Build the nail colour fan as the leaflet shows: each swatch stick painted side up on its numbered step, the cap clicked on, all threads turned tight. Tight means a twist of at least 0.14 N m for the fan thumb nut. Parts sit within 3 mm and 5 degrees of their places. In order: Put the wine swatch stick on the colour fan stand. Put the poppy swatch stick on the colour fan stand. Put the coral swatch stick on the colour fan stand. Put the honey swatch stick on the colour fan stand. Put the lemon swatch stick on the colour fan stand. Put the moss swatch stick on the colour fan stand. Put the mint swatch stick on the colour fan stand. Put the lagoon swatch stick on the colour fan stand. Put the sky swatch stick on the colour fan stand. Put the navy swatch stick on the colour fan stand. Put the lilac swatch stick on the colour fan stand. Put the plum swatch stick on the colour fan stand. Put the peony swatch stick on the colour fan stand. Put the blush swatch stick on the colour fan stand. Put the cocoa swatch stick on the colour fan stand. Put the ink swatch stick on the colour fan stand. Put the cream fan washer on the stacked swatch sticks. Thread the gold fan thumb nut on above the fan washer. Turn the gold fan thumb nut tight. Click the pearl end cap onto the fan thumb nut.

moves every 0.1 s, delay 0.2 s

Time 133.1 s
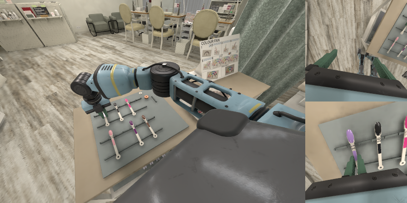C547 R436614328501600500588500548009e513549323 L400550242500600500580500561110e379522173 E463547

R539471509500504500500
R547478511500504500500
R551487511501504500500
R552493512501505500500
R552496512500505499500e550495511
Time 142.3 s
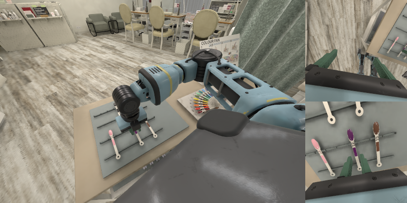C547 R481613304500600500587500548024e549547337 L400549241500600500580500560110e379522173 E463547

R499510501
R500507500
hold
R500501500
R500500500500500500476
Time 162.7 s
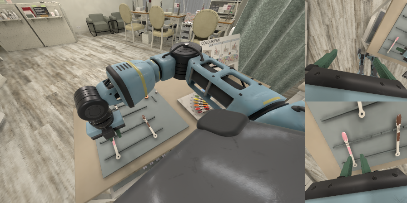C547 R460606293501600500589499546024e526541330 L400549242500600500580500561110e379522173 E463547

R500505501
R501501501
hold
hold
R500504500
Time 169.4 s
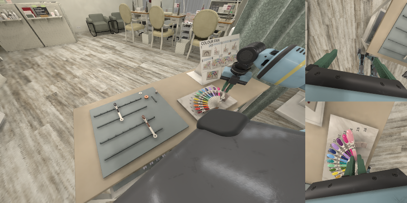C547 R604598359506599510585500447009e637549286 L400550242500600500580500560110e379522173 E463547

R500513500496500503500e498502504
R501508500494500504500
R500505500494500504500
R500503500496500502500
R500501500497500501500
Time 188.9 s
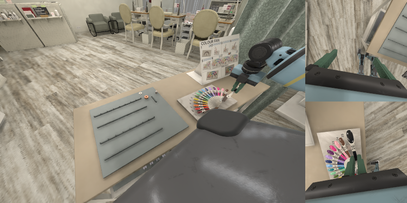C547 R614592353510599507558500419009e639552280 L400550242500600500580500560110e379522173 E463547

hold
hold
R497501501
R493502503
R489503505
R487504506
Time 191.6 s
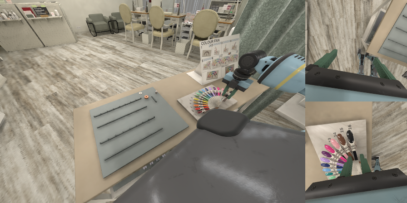C547 R609605355500600500558500419024e638552284 L400550242500600500580500561110e379522173 E463547

R499485500500500500512
R490476502500498500500
R478471504499495500500
R463480507499490499500e489495525
R452493509500485500500e486495529
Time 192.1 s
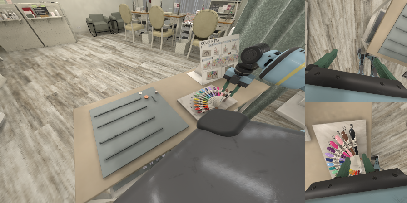C547 R604595356500600500561500421036e636550287 L400550242500600500580500561110e379522173 E463547

R447500510500483500500
R446502509500482500500
R446504509500482500500
R447504509500483501500
R447503510500483501500
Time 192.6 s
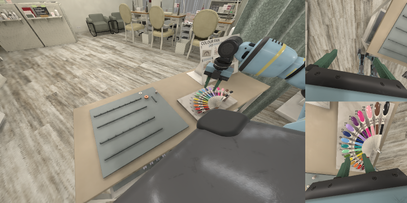C547 R576594361501600500582499443036e627545304 L400550242500600500580500561110e379522173 E463547

R447503510500483500500
R447503510500483500500
R446503510500483501500
R447503509500483501500e461491528
R447503509500482500500e458491526
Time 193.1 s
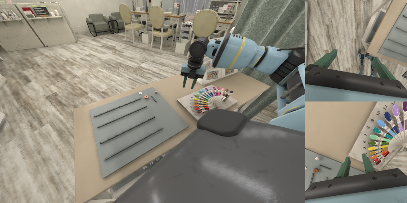C547 R550596366501600500595499469036e613541319 L400550242500600500580500560110e379522173 E463547

R446503510500482500500e455492524
R446503510500483501500e453495520
R447502510500483501500e452495517
R448503509500483500500e451498513
R447504509501483500500
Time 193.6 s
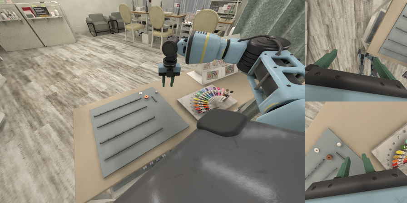C547 R520597371500600499600500502036e589536332 L400549241500600500580500560110e379522173 E463547

R447506509501483500500
R448511509500483501500
R451516509500483501500
R458525508500483500500
R468531506500485500500
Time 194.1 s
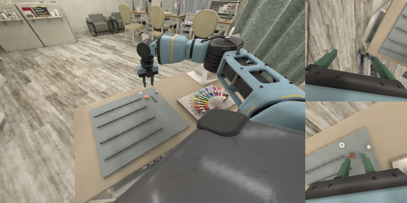C547 R489602377500600499593500537036e554540338 L400550242500600500580500560110e379522173 E463547

R482528503501491500500
R494520502e491507498
R500510501
hold
hold
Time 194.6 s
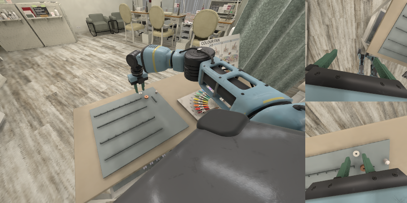C547 R480614378501600500587499550036e542546336 L400550242500600500580500560110e379522173 E463547

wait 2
R500505502
R500510503
R500512503
R500510501
R500507500
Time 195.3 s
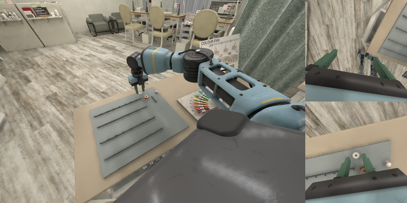C547 R480617379501600500587499550036e541548336 L400550242500600500580500560110e379522173 E463547

hold
R500501500
R500500500500500501464
R500500500
hold
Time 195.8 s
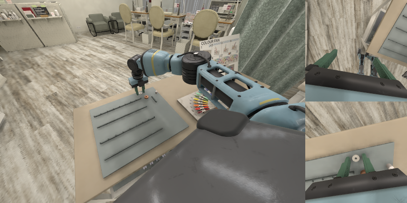C547 R480620379500600500587499550035e541549335 L400550242500600500580500561110e379522173 E463547

hold
hold
hold
R500493500
R501484500
R505470499
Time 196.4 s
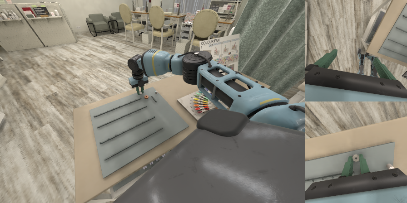C547 R480619379500600500587500550019e541549335 L400550242500600500580500561110e379522173 E463547

R511461497499500499500
R523460494e529474504
R535466491e542477504
R545474489
R548482487
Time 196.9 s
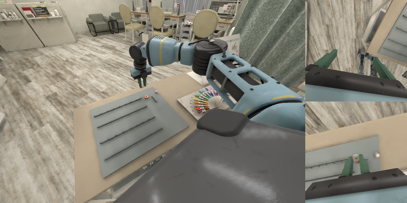C547 R487602377500600500587500550019e550540337 L400550242500600500580500560110e379522173 E463547

R551489487
R552493487
R553494486e554499488
R553494486e551500483
R552496486e547502481
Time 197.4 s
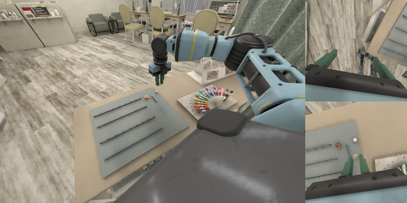C547 R517593370500600500587500550019e585536334 L400550242500600500580500561110e379522173 E463547

R552497486
R552496486
R552497487
R553498486499500500500
R551499487
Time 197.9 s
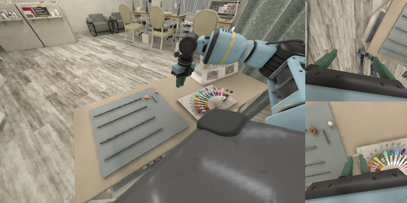C547 R545591362500600500587500550019e610539321 L400550242500600500580500560110e379522173 E463547

R552500487
R552501486
R552502486
R551502486e524515463
R548502487e520516465
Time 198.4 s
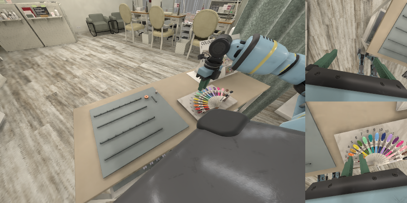C547 R571591355500600500587500550019e626544306 L400550242500600500580500560110e379522173 E463547

R544502488e516513468
R533502491e511508476
R520501495
R510500498
hold
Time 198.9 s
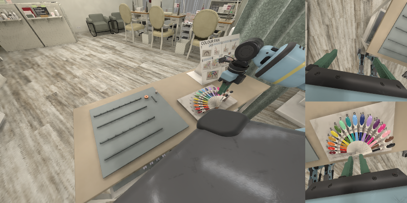C547 R594592349500600500587500550019e637551286 L400549241500600500580500561110e379522173 E463547

hold
hold
R500502499
R502505496
R503507494
R503509494
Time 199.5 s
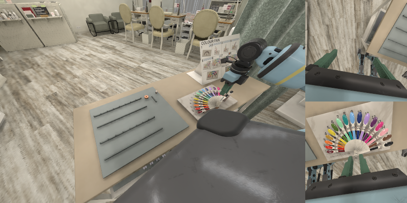C547 R595593348501600500587499550019e637551285 L400549241500600500580500561110e379522173 E463547

R502508497
R500506499
R500505500
R500504500
hold
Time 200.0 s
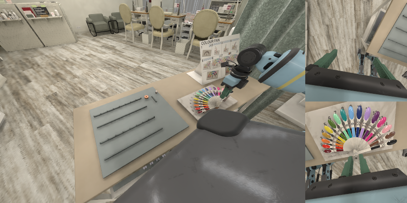C547 R596597346501600500587499550019e638552283 L400549241500600500580500560110e379522173 E463547

hold
R500500500
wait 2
R500503500
R500507500
R500511500
R500513500
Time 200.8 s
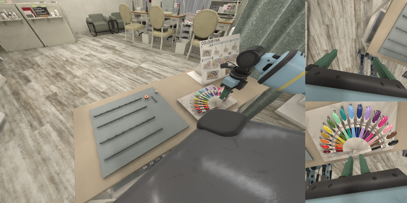C547 R596599346501600500587499550019e638552282 L400549241500600500580500560110e379522173 E463547

R500511500e500503499
R500507500500500501500e500503499
R500504500e500502499
R500501500
hold
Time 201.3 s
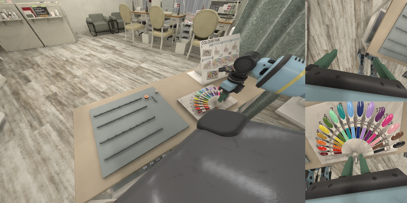C547 R596603346500600500587500550019e638552282 L400549241500600500580500561110e379522173 E463547

hold
R500500500500500500513
hold
hold
hold
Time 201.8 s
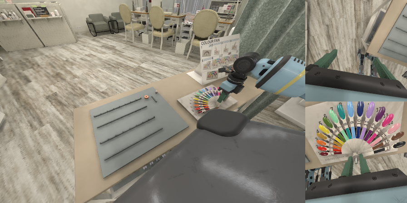C547 R596604346500600500587500550033e638553282 L400550242500600500580500560110e379522173 E463547

R500499500
R500493500
R498485500500500500510
R488477502
R476474505
R463483508
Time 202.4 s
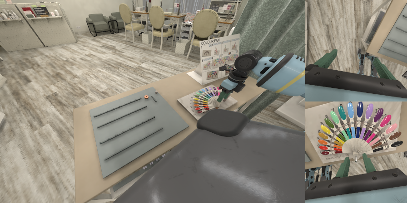C547 R595599346500600500587500550042e638552284 L400550242500600500580500560110e379522173 E463547

R453494510500500499500
R449502510
R448504510
R447504510
R448504510
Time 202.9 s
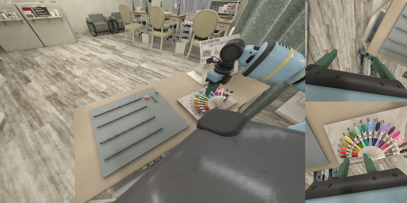C547 R572594351501600500587499550042e628545303 L400550242500600500580500560110e379522173 E463547

R448504510
R448504510e463488533 Le500500499
R448503510e461487531
R448503510e458489528
R448504510501500500500e456492526
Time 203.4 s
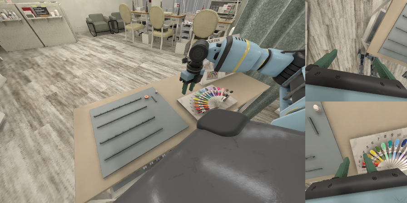C547 R546596356501600499587500550042e613540319 L400550242500600500580500561110e379522173 E463547

R448504510e455494523
R448504510e452495520
R448506510e451496517
R448509510
R450513510
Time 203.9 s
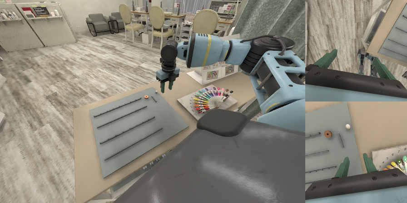C547 R518598362501600500587500550042e588536333 L400549242500600500580500561110e379522173 E463547

R457520508
R465525507
R480524504
R492518502
R499509501
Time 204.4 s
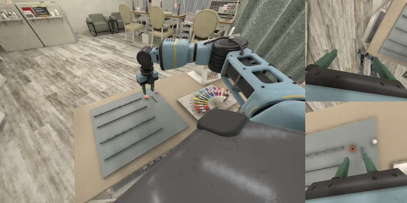C547 R492608367501600499587500550042e561540338 L400549241500600500580500561110e379522173 E463547

hold
R501501500
hold
hold
hold
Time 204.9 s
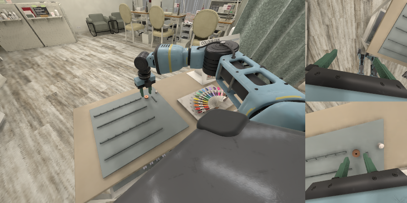C547 R491611367500600500587500550042e560541338 L400549241500600500580500560110e379522173 E463547

R500502502
R499506503
R499512503
R500516502
R500515500e497504500
R500510499
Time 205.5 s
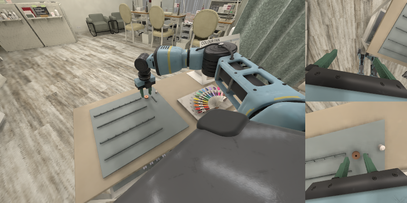C547 R491615368500600500587500550042e559544338 L400549241500600500580500561110e379522173 E463547

R499504500
hold
hold
R500500500500500500460
R500500500500500500460
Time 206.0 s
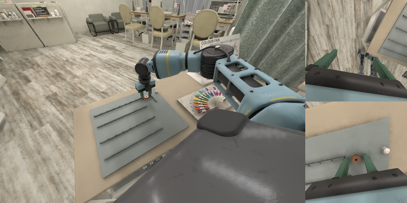C547 R491619368500600500587500550042e558545338 L400549241500600500580500561110e379522173 E463547

R500500500500500500466
hold
hold
hold
R500492500
R501483500500499500500
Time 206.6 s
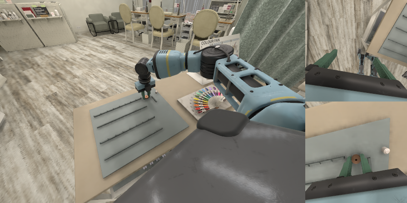C547 R491619368500600500587500550026e558545338 L400549241500600500580500560110e379522173 E463547

R505470499500494500500
R512460497500489500500
R524458495499485500500e528480498
R535465493499482500500e537483496
R542474491499482500500e544489494
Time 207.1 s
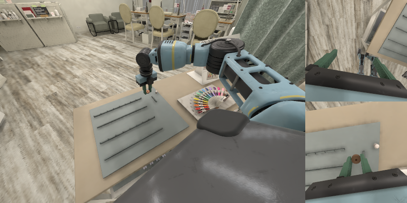C547 R496602367500600500578500562026e567537337 L400549241500600500580500560110e379522173 E463547

R547481489499481500500e547496490
R549488488499481499500e547500487
R551492488499481499500e547502484
R551494489499482500500e547503480
R552494489499481500500
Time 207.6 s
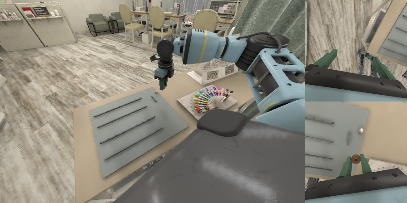C547 R521593361500600500552500586026e592535331 L400549241500600500580500560110e379522173 E463547

R552496488499481499500
R551496488499481499500
R551498488499481500500
R551499489499482500500
R551500489499482500500
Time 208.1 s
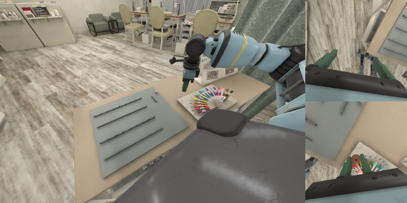C547 R550591354500600500518500598026e616540316 L400549241500600500580500560110e379522173 E463547

R551500489499481500500
R551501488499481500500
R551502488500481500500e524516461
R549502489500482500500e519516464
R545502490499483500500e516514466
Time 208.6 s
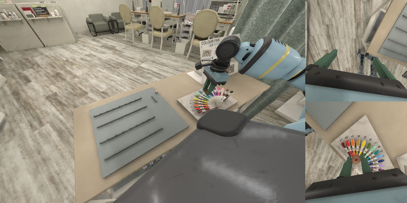C547 R578591348500600500483500599026e633548295 L400549241500600500580500560110e379522173 E463547

R533501492499489499500
R521501495500495499500
R510501498
R503500500e502495497
Re501497499
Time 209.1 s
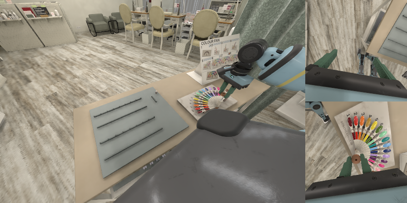C547 R593592344500600500466500594026e637552284 L400550242500600500580500560110e379522173 E463547

hold
hold
R502502501
R504505502
R506508504
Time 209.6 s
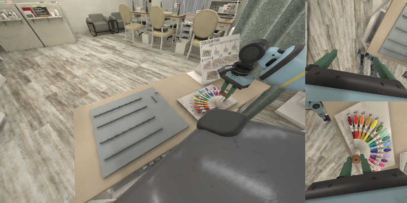C547 R594592345500600500466500594026e638552284 L400550242500600500580500561110e379522173 E463547

R507509504
R504507503
R501505501
R500505500
R500504500
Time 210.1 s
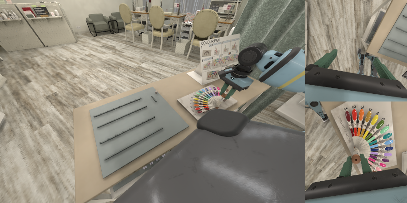C547 R596596346500600500466500594026e638552283 L400550241500600500580500560110e379522173 E463547

R500502500
hold
hold
R500502500
R500505500
R500507500
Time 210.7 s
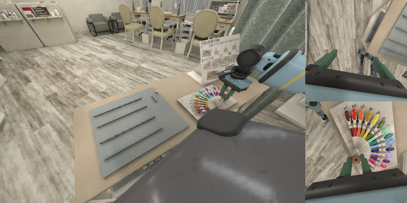C547 R596597346500600500466500594026e638551283 L400550241500600500580500560110e379522173 E463547

R500509500
R500507500
R500505500
hold
hold
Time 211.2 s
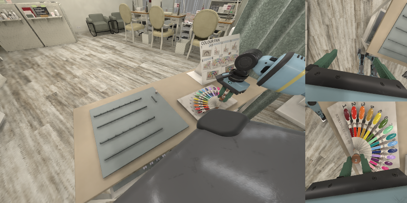C547 R596601346500600500466500594026e638551282 L400550242500600500580500560110e379522173 E463547

hold
R499500500500522500500e500502500
R499501500500544500500
R499501500501551500500e500503499
R500501500501552499500
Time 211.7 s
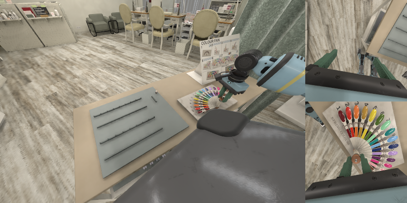C547 R596601346500600500498500600026e638551282 L400549241500600500580500561110e379522173 E463547

R499501500501553499500e500501500
R499501500501552499500
R499500500501552500500e500503499
R499500500501552500500
R499500500501553499500e499503501
